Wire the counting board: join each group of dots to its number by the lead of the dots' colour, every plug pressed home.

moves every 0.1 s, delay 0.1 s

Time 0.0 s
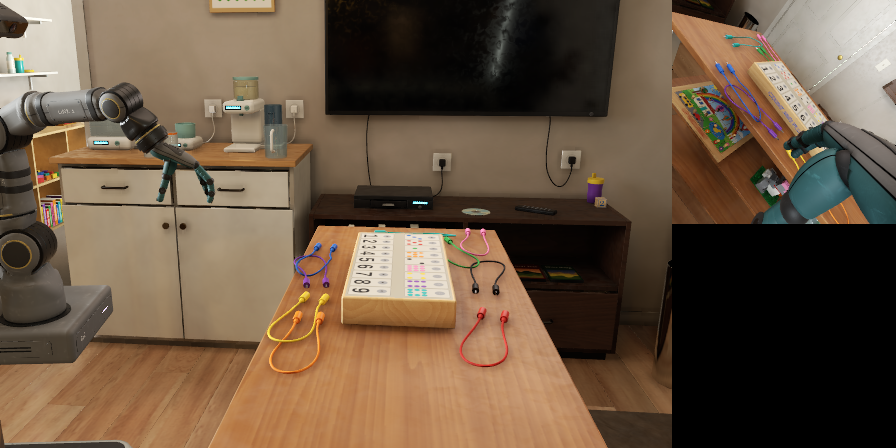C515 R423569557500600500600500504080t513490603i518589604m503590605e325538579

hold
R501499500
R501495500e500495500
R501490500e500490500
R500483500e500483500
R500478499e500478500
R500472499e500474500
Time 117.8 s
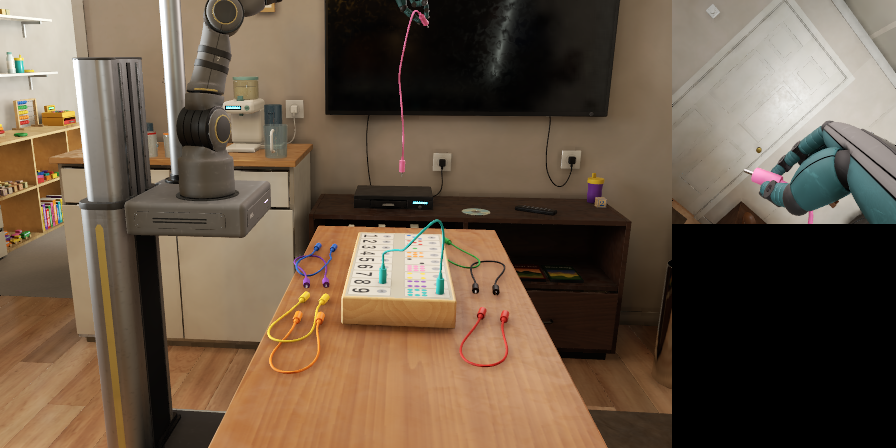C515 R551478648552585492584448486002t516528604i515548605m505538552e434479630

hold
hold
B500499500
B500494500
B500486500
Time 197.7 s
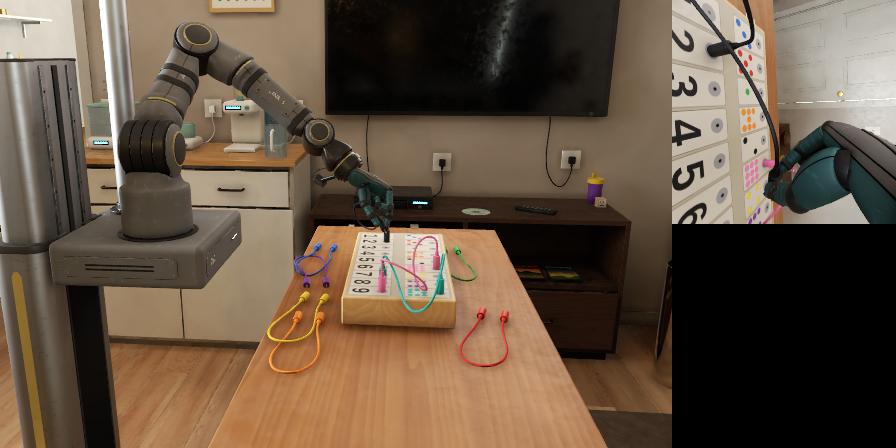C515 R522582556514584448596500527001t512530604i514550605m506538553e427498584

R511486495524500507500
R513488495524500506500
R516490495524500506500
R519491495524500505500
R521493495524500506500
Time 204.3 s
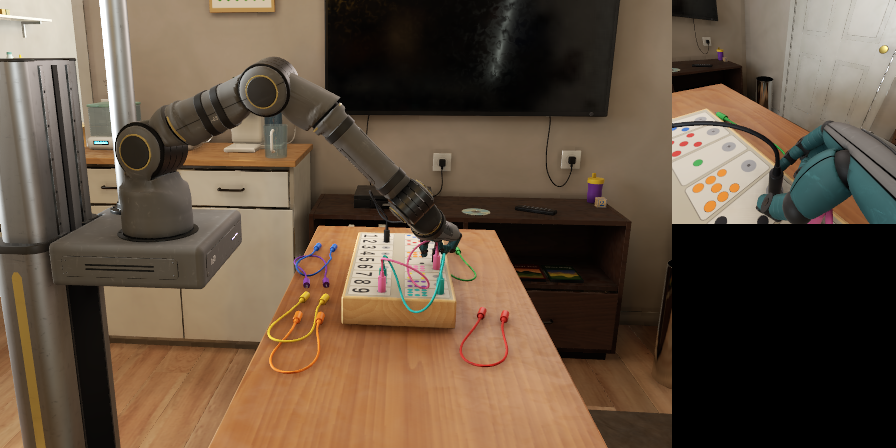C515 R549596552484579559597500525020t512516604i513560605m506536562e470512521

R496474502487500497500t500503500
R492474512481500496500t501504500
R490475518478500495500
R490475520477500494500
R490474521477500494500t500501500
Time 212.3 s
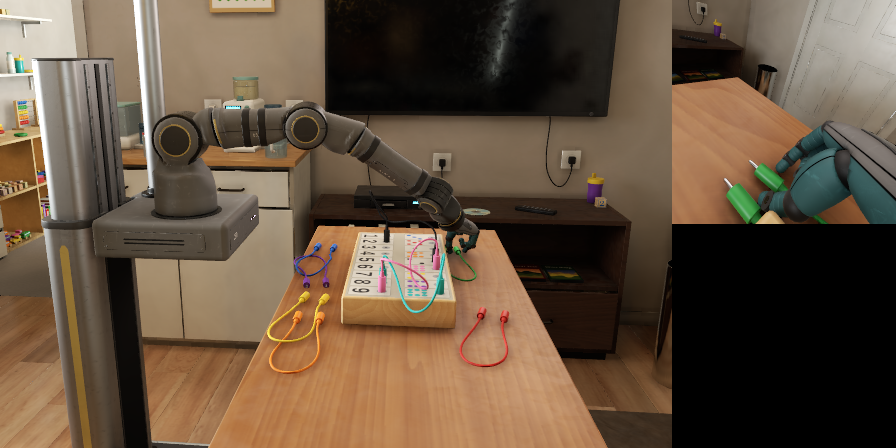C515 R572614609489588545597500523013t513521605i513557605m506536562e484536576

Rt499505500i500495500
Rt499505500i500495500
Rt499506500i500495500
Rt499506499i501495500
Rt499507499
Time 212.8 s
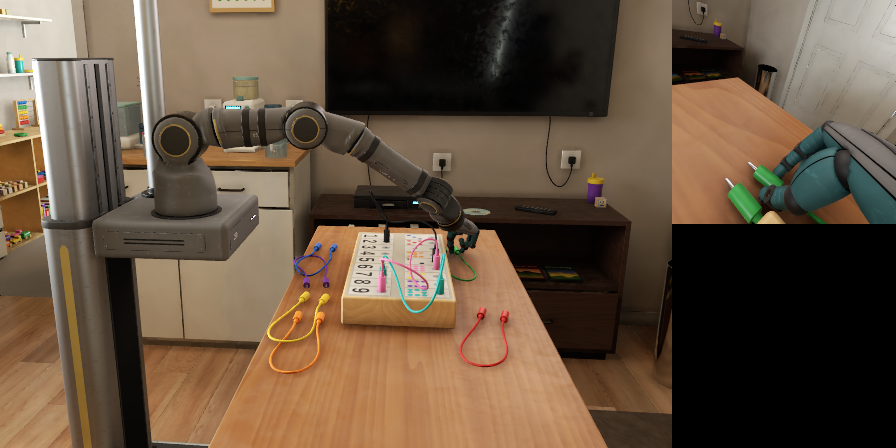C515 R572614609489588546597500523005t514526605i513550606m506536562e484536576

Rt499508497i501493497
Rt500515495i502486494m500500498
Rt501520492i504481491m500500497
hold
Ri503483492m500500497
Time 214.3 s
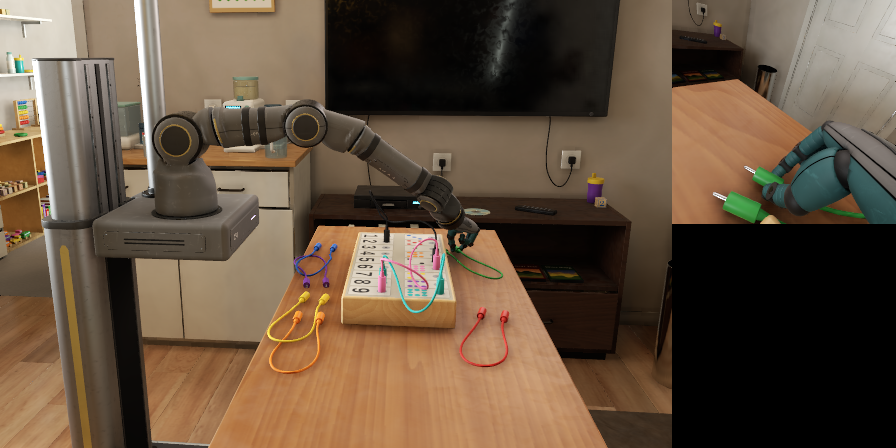C515 R572612609489588546597500523002t514528604i513548605m506537554e484534576

Rt500508498
hold
Ri501491497
hold
R500497499t500510497i502489496
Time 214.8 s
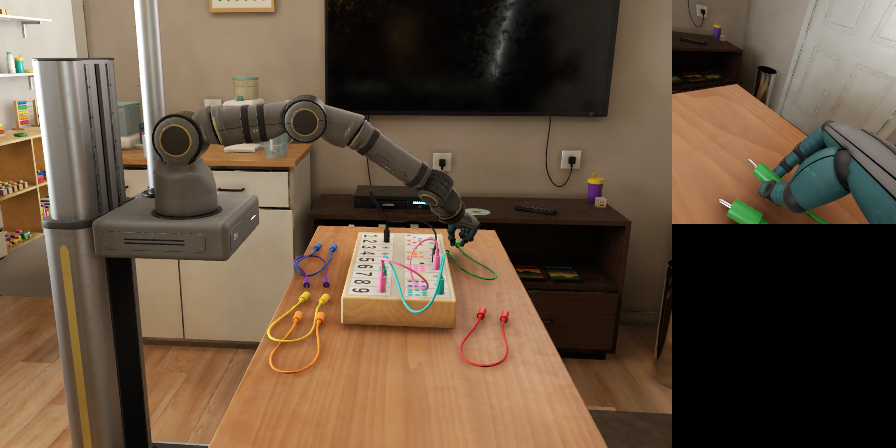C515 R572610609489588545597500523002t517528605i513549606m506538553e483532576

R500484499t500514495i503486494
R500468499i503485494
R499449501499501499500t499515495
R498438504498503498500
R497430507496506495500e479444515
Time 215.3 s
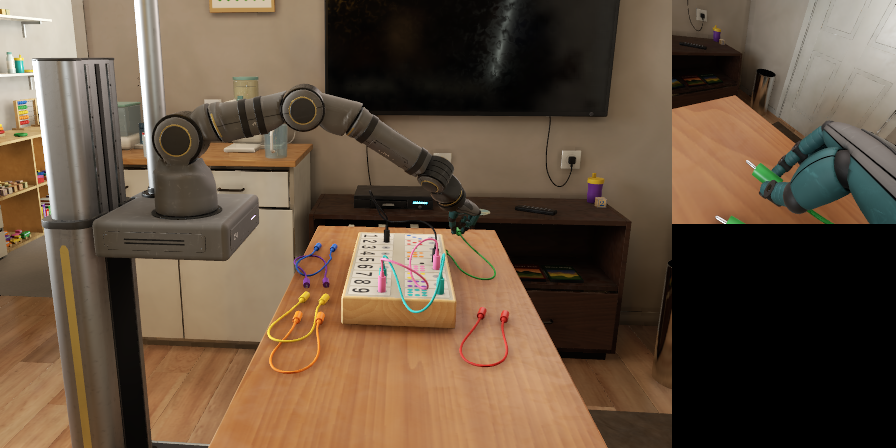C515 R572600609490589545597499522002t516528605i515548605m506538553e482527576

R495428510494508493500t501516494i502483493
R494426512492509491500t501515495i501485494
R494426514490510490500t503518493i500481491
R494426515490510490500t505521492i498478489
R495427515489510490500t506524490i503476488
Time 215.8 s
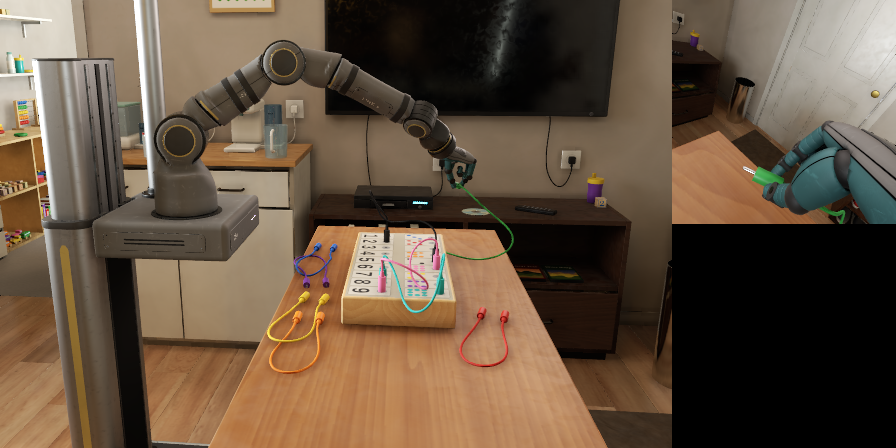C515 R571571613505593537599490512002t513529604i513548605m506538553e472505583

R495427515489510490500t505527488i506475487
R495427515489510490500t504530485i506472484
R495426515489510489500t503531484i506471483
R495427515489509490500
R495427515489509490500t501530485
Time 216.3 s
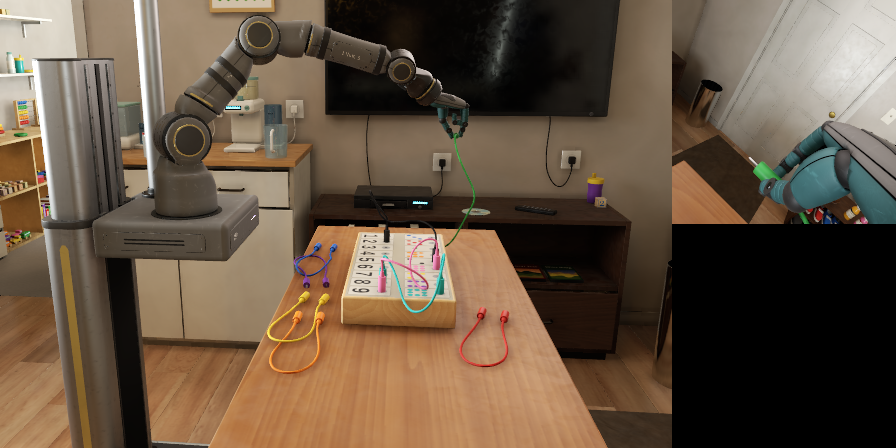C515 R570543619522595521597477501001t518529604i513548605m506538552e458493596

R495429516488509491500
R493434516489509491500
R490440517489508492500
R486448518491508493500
R483456519492507494500e488504520
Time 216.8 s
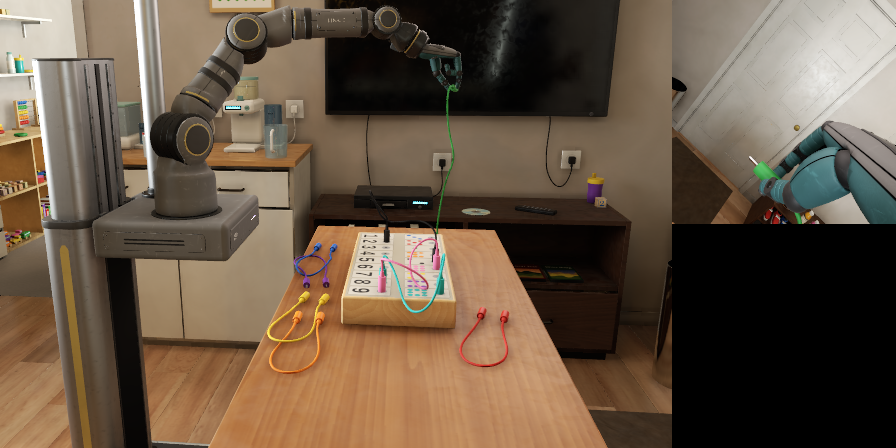C515 R567516625535594504594465494001t518529604i513548605m506538552e450492605

R479471519495507496500t499527487i506473485
R475484518497506498500t498526488i505474486
R471494519499506500500t497518493i504481492
R467498520500506500500t497514495i503485494
R463500523500507500500t497515495i503483493
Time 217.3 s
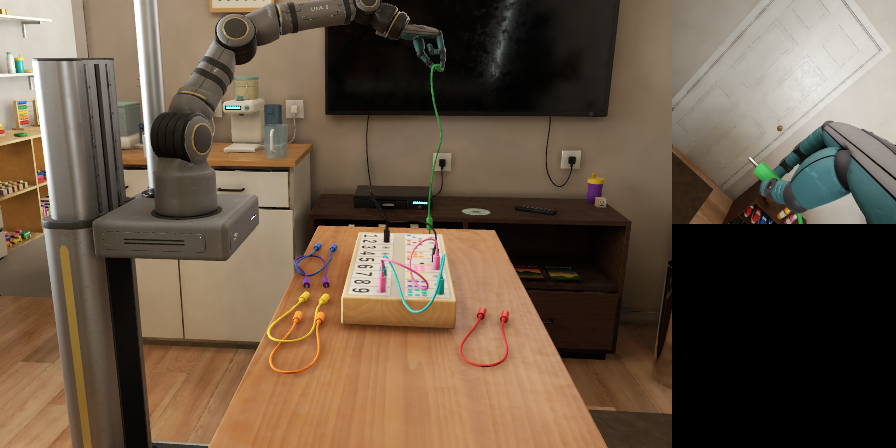C515 R558507632539592495591461488001t516529604i513549605m506538552e444492612

R459500526500508500500t499518493i504480491
R454500530500509501500t500522491i504477489
R450500532500509501500t501525489i505475487
R448500534499510501500t502528487i506472484
R447500534499510500500t502530485i506470482
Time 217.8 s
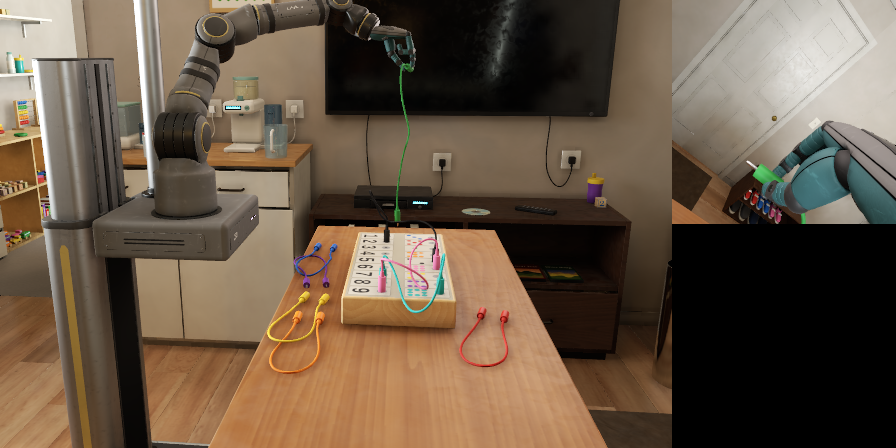C515 R541507644538592491589461478001t514529605i513548605m506538552e431492618

R449499533500510500500
R452500531500509500500
R457500528500508501500i506470482
R461500525499508501500
R466500522500507501500
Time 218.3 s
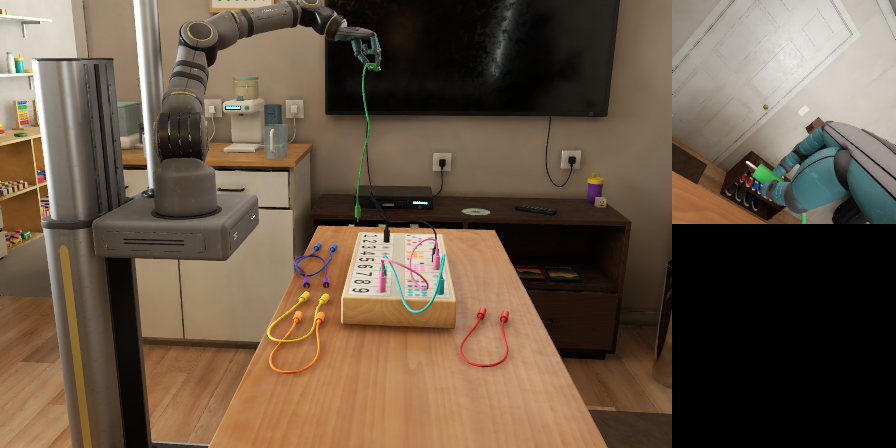C515 R521506657537592486586461467001t514529604i514548605m506538552e420495623

R471502519499506501500
R477512514496505502500
R483525509492504504500t501524489i505476487e496516514
R490540503487503507500t500516494i503483492m500501499e497519516
R496551498483502509500t500514495i503485494
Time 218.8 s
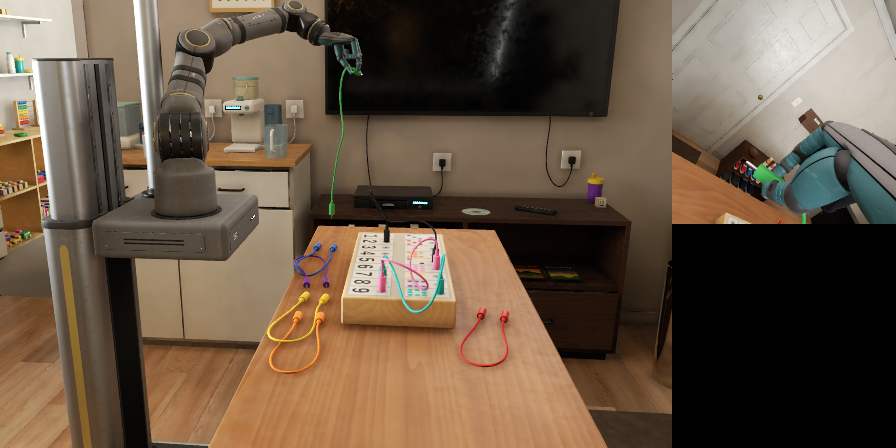C515 R510511663534592479584461462001t514529605i513548605m506538552e417499627

R502557491481502511500
R508558484481502512500m500500501
R513552473482504514500
R516544464483505516500
R517536455484507517500t503514495
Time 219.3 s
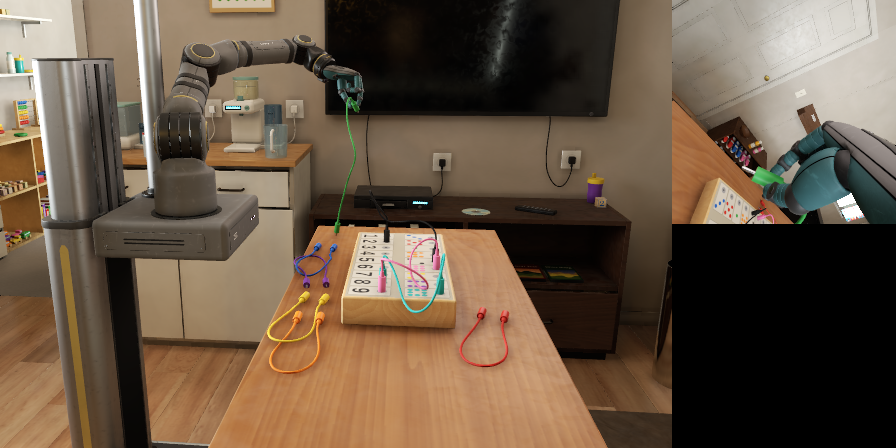C515 R511532658519587455588465469002t513529604i516548606m506538553e418507633

R518531450486508518500
R519528448487509518500t504514495
R519527447487510518500
R519529447487511518500
R519531448487511517500
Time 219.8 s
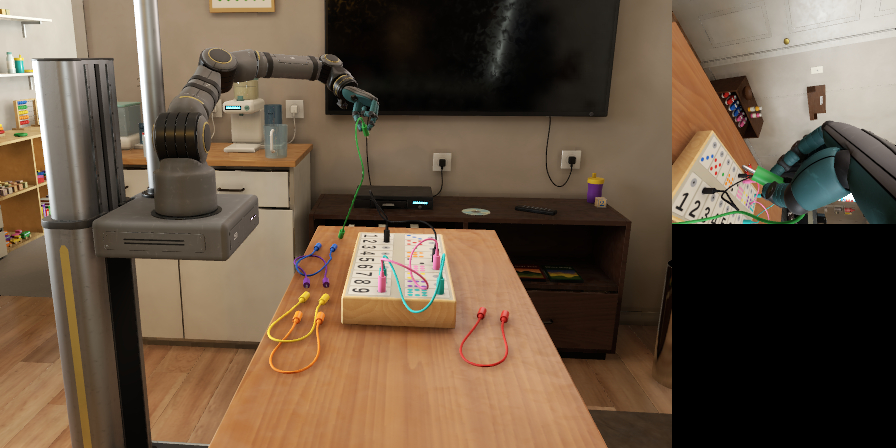C515 R518545638492578438591480464002t514528604i516548606m506538553e428510634

R518536448487511517500
R518541449488511516500
R517546450488511515500
R517550452489511514500
R516552455489511514500t504515495
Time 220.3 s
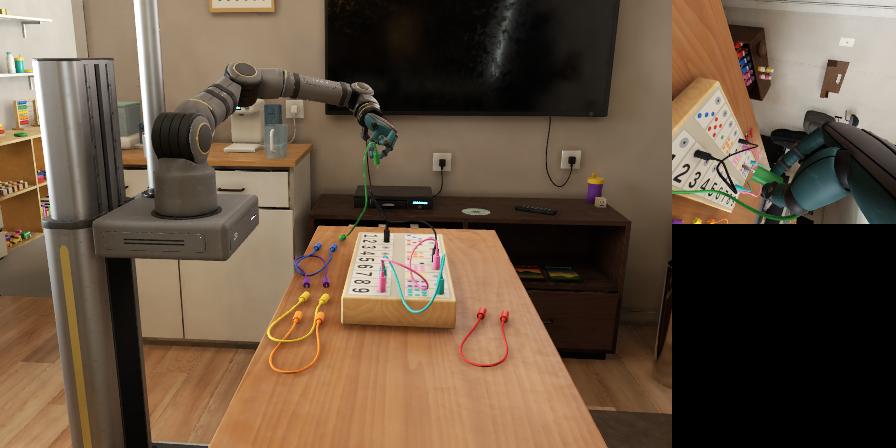C515 R524560617466561429587493452002t514528604i516548606m506538553e442518634

R515552458490510513500
R512551464492508511500t504518494i501481492
R509549472494506508500t503521492i502478490
R505545482496504505500t502524490i503476488
R503540490t501521492i504480491
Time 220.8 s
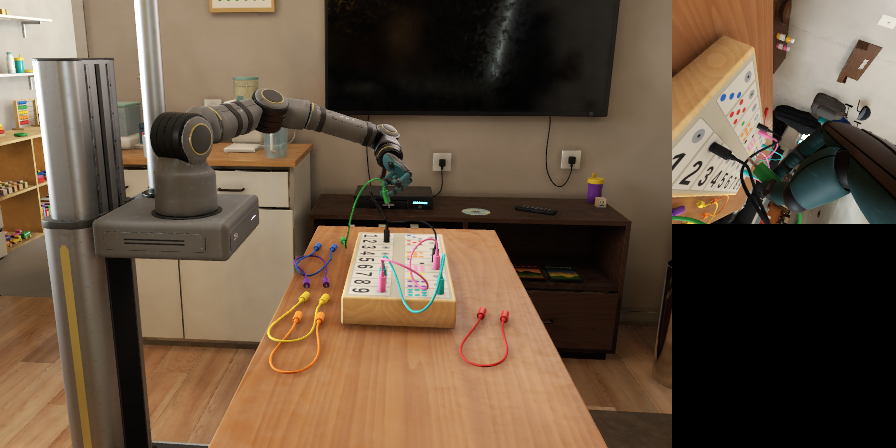C515 R529581602447544427581500441002t518528605i513547605m506538553e459536629

R501533495t500524490i505478488
R500526498t500527488i505475486
R500516499t500524490i505477488
Rt498517494i503484493m500500499
R500503499t498514495i503486494
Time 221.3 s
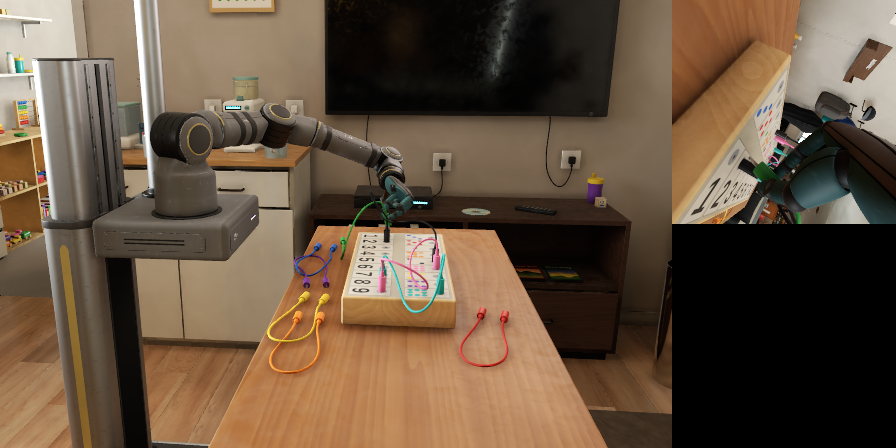C515 R529591601447543427581500441002t518528605i513547605m506538553e462542627

hold
R500500499
hold
hold
hold
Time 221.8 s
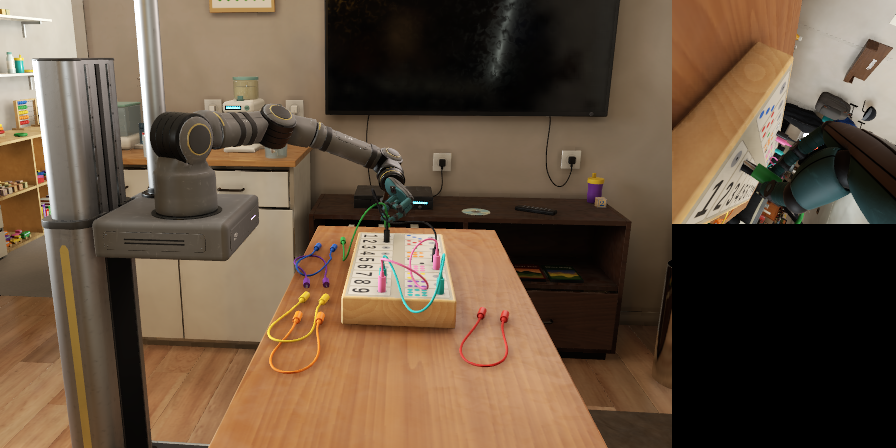C515 R529592601447543427581500441002t516528605i516548606m506538552e462542627

hold
hold
hold
hold
R500500498
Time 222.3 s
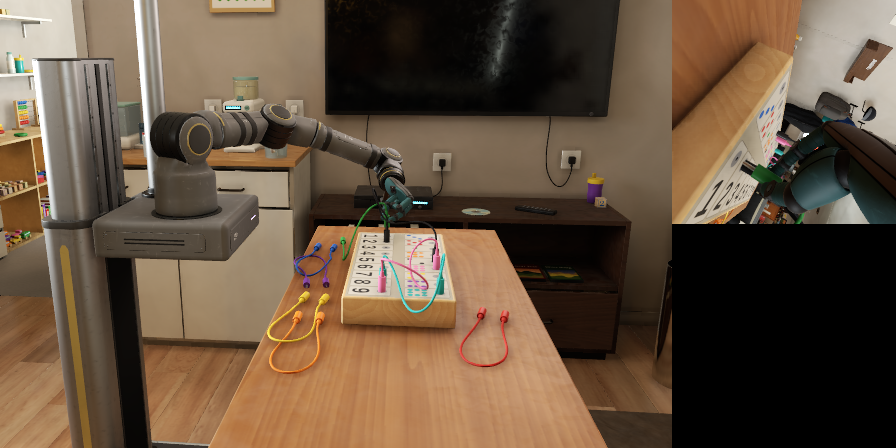C515 R529591601447544427581500441002t516528605i516548606m506538552e462542627

R499501497
R499502496
Rt502514496m500500501
R500501497
R500501497
Ri500486494
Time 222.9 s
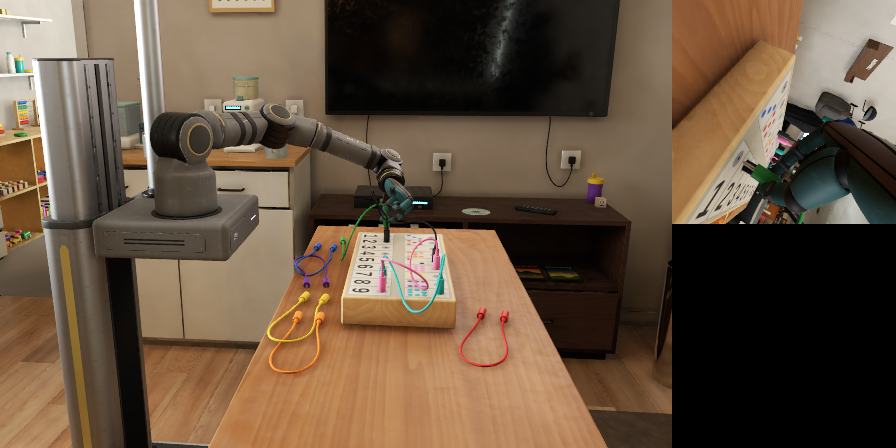C515 R529592601447543427581500441003t516528605i516548605m506538552e462542627

Rt501514495
hold
hold
hold
hold
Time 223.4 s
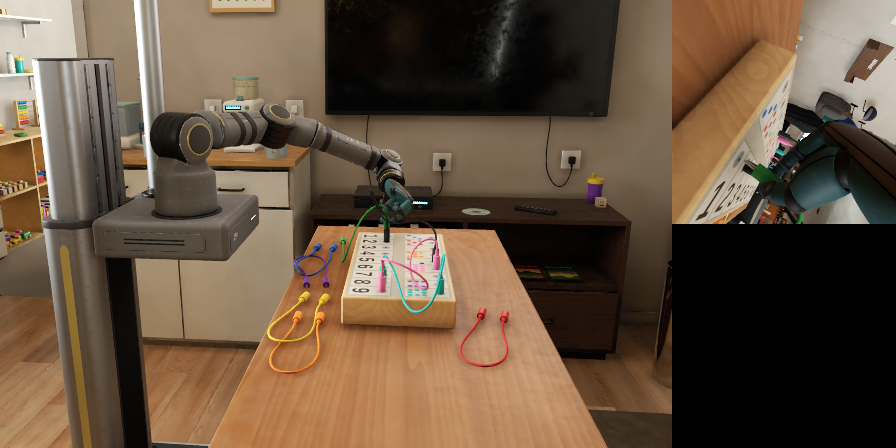C515 R529592600447544427581500441003t516528605i515548605m506538553e462542627

R500499500
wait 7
R499500500499501501500
R499501501
R499503501
R500506500500501501500
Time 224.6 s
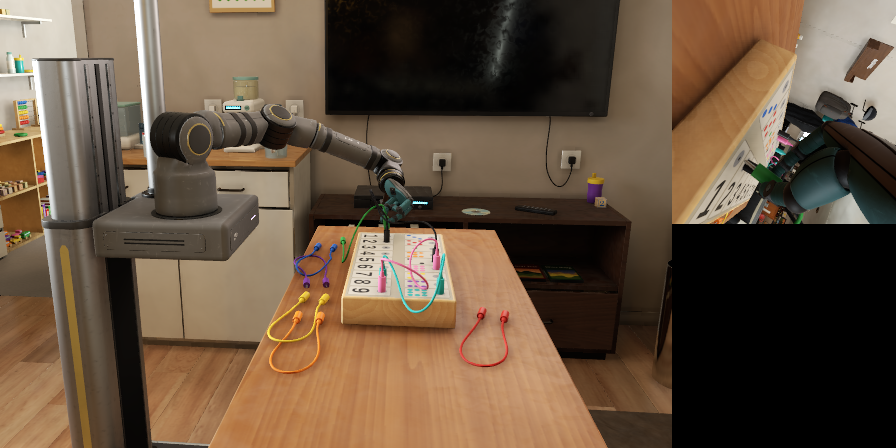C515 R529592601446543427580500440003t516528605i515548605m506538553e462543627

R500508500
R501508499
R501506500
hold
Rt502517494i501484493
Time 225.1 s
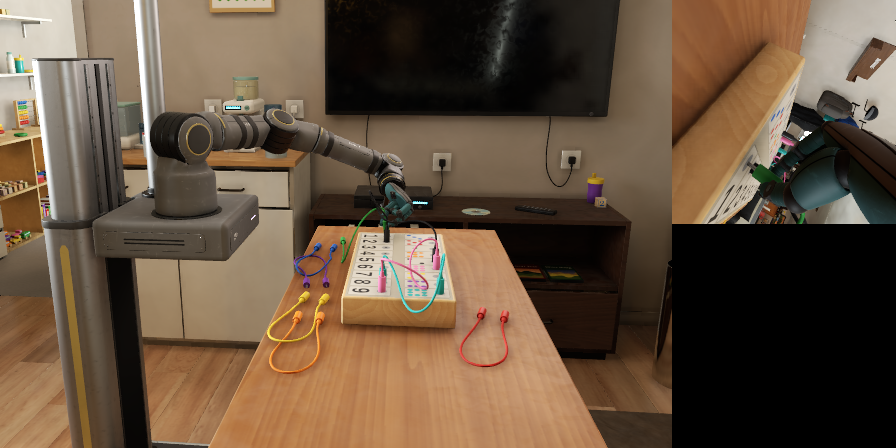C515 R529595601445542428580501440003t516528605i515548605m506538553e463545625

R500501499t502519493i502482492
Rt503522491i503480490
Rt504525490i505478489
R501501499501500499500t504528487i506474486
R502502499502500498500
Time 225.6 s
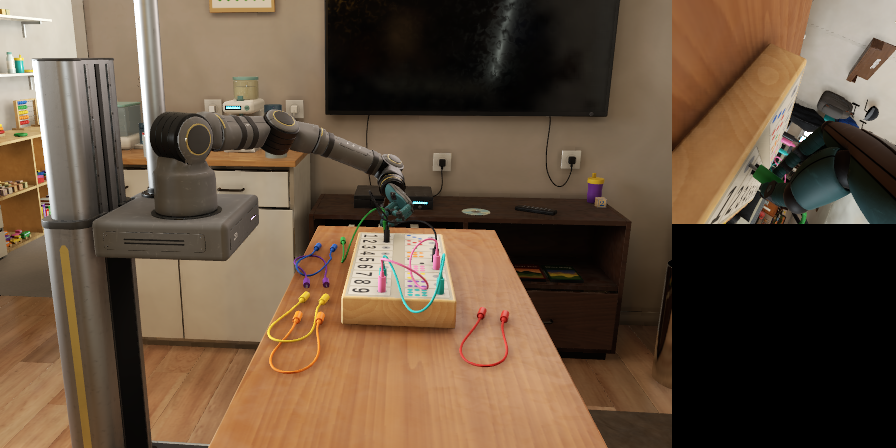C515 R529595601445542428580501440002t515528605i513547605m506538553e464545625

R502502500504500497500
R502502499506500496500
R501501499508500495500e491489509
R500500498509500493500
R500499498511500491500t504525489i505476488
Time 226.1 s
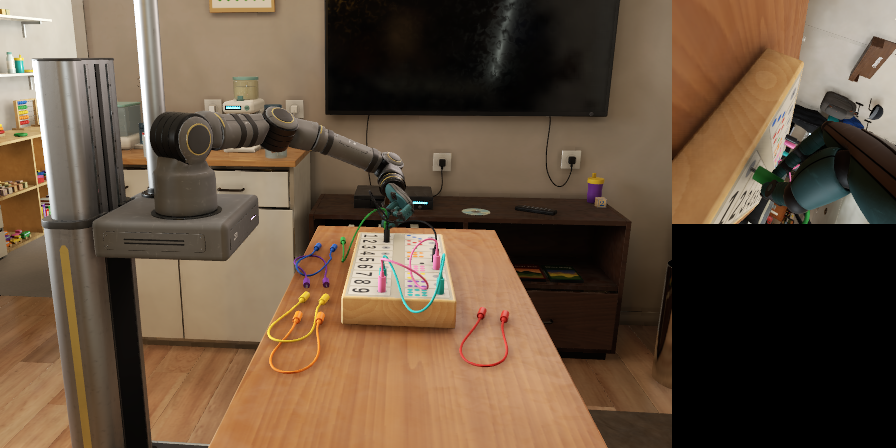C515 R529596601447548430580501440002t515528605i513547605m506538553e463543626

R500499498512500491500t504527487i506474486
R500498498513500491500
R499498498513500491500
R499499499511500492500
hold
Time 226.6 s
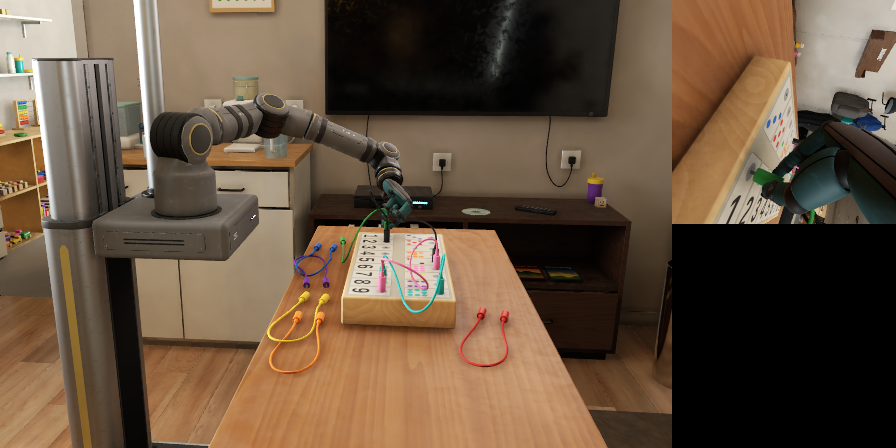C515 R529596601453564439580501440002t514529604i513548605m506538553e457535630

hold
R501500500
hold
hold
R501502500
